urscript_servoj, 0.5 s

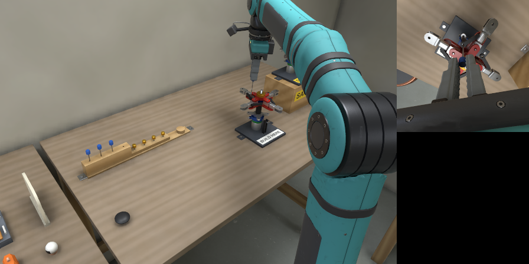R joints 36 3 86 1 91 99, 570 -362 1061, 0 2 -100, 71 -71 -1, 11. Camera 0 378 1499, 60 -54 -59, -66 -76 2
servoj([0.6253, 0.0530, 1.4974, 0.0196, 1.5970, 1.7340])
rq_move(231)

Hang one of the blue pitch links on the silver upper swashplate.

servoj([0.6292, 0.0459, 1.5920, 0.0274, 1.5062, 1.7279])
rq_move(255)
